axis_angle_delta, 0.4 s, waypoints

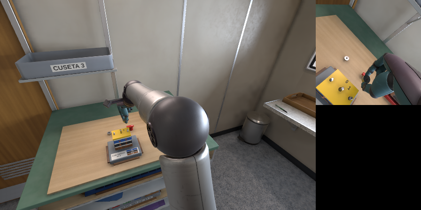R 638 76 151, 0 0 -100, 97 25 0, 7, tips 15 31 124, 16 61 125, 7 45 63, -10 42 56, -22 42 51. Base. Camera 26 124 625, 79 -29 -55, -34 -94 0

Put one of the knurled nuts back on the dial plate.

position: -5.0 -0.2 -0.4; rotation: -0.01 0.00 -1.00 13.8; gripper: 0.0; thumb: 0.1 1.3 -0.4; index: 0.2 -1.2 -0.4; middle: 0.0 0.0 0.0; ring: 0.0 0.0 0.0; little: 0.1 0.0 0.1
base: 0.0 0.0 0.0
